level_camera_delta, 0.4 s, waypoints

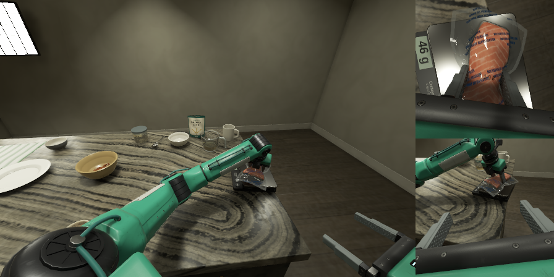R 334 384 236, -38 23 90, 91 -11 41, 110. L 245 522 641, 17 89 41, 92 0 -39, 51. Camera 588, 0 48 88, 100 0 0

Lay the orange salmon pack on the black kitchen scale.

R500500500500500500500 L500505499500500499498
